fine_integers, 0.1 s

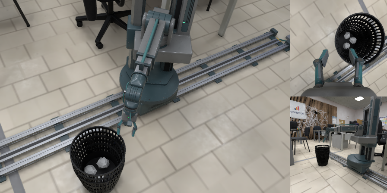R 648 -144 527, 38 -11 -92, 0 -99 12, 61. Base. Camera 1399 -143 1772, -62 6 -78, -2 100 9
64785,-14424,52717,29689,377,5828,6119,0,0,0

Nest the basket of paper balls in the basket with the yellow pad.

64212,-14227,54371,29677,387,5845,6122,-5,-5,-3
